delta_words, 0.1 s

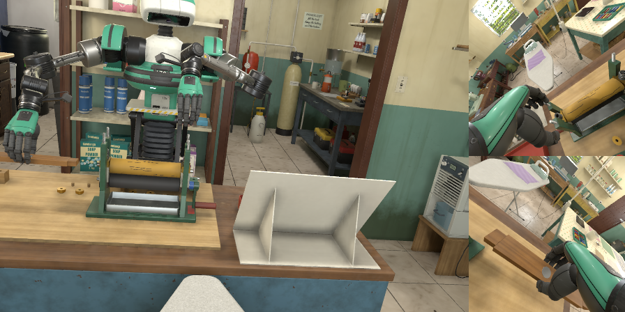R -558 444 1126, -1 100 -1, 12 -1 -99, 34, tips 16 22 124, 21 71 125, 4 71 125, -13 71 122, -28 67 109. L -129 301 1245, 0 100 0, -11 0 99, 64, tips 15 -9 124, 21 -87 125, 4 -89 125, -12 -88 122, -28 -90 109. Base. Camera 630, 4 31 95, 99 -12 0

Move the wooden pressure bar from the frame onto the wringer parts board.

R left 6 down 54 near 3 tipaway 0 close 15t500530490i500483495m500492497r500496499l500501500 L left 45 down 13 near 21 tipaway 0 open 1t500502500i500500500m500501500r500501500l500500500
